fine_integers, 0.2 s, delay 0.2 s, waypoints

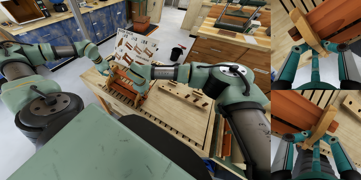R 403 206 122, 33 3 -94, 1 -100 -3, 8, tips 0 -21 145, 5 5 147, -5 5 146. L 392 491 115, 27 -10 -96, -2 -99 10, 7, tips 0 22 146, 6 -5 145, -4 -5 145. Base. Camera 86 46 612, 48 33 -81, 57 -82 0
40326,20629,12196,-30692,-150,-5263,781,0,-2113,14528,468,524,14682,-539,531,14590,39236,49112,11473,30082,-102,4200,733,0,2163,14602,575,-468,14477,-371,-465,14490,0,0,0

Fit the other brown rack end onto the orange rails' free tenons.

40321,20623,12025,-30849,-176,-5318,1682,0,-2620,14462,941,745,14630,-1024,756,14550,39157,49094,11270,30057,-134,4152,3593,0,2564,14697,2305,-1280,14639,-2320,-1373,14653,-13,22,2
